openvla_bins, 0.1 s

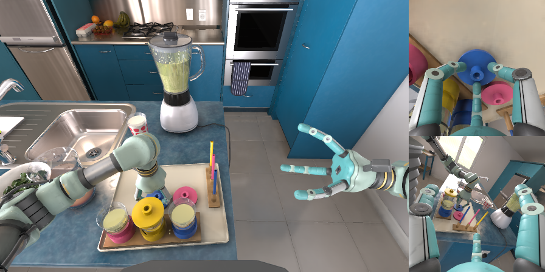R 210 62 448, -98 -14 15, 21 -67 71, 142, tips 0 -82 146, 71 41 147, -71 41 146. L -164 208 673, 0 73 68, 1 -68 73, 46, tips 0 32 147, 27 -15 146, -26 -15 146. Base. Head 0 43. Camera 644, 0 -73 -68

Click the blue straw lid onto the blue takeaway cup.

128 128 128 128 128 128 255 128 128 128 128 128 128 128 128 128 128 128 128 128 128 128 83 128 128 128 128 128 128 128 128 128 128 128 128 128 128
